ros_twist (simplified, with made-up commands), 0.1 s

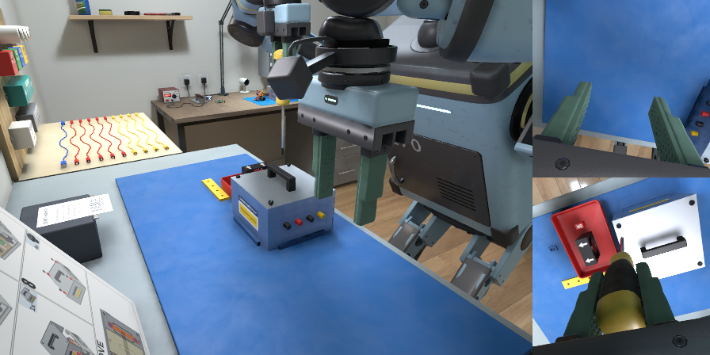R 419 -102 279, -2 0 -100, 8 100 0, 29. L 546 220 198, 0 0 -100, -1 -100 0, 55. Base. Camera 773 461 365, -44 -80 -40, -87 49 -1

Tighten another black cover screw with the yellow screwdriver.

right_twist: {linear: {x: -0.037, y: -0.003, z: -0.010}, angular: {x: 0.01, y: -0.01, z: 1.92}}
right_gripper: {position: 0.000}
left_twist: {linear: {x: 0.000, y: 0.000, z: 0.000}, angular: {x: 0.00, y: 0.00, z: 0.00}}
left_gripper: {position: 0.055}
cmd_vel: {linear: {x: 0.000, y: 0.000}, angular: {z: 0.00}}
